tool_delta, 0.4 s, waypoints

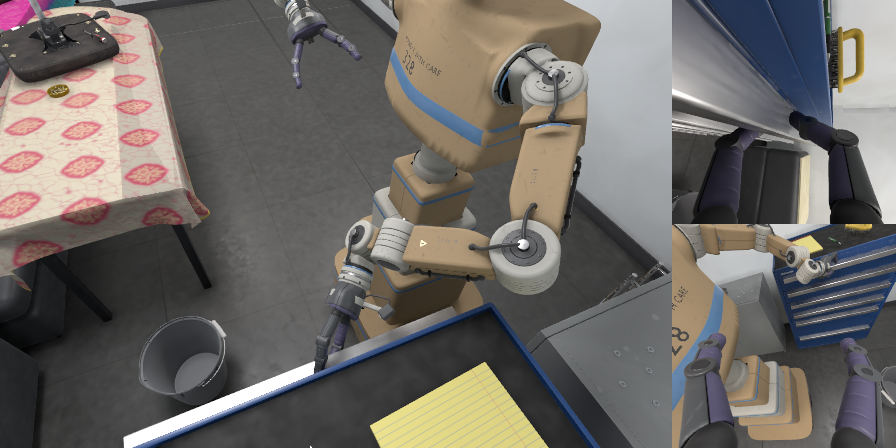R -21 446 836, 41 44 -80, -91 29 -31, 126, tips 0 -74 146, 0 74 147. L -24 656 231, -36 35 -87, -27 -93 -26, 8, tips 0 13 145, 0 -12 144. Camera 727, 0 77 64, 100 0 0

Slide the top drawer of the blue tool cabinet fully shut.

R500501500500500500500 L500497499502500499492t500476487i500526488
